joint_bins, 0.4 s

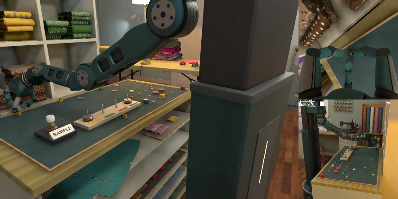R joints -17 53 42 35 -30 142, 756 265 821, 41 29 -87, -71 -50 -50, 27, tips 0 -22 136, 19 11 136, -19 11 137. Torso joints 544. Base. Camera -282 418 1145, 69 -65 -32, -68 -73 -1

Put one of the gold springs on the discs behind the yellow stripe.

128 132 100 158 146 95 29 128 133 128 125 126 127 131 125 128 128 128 128 128
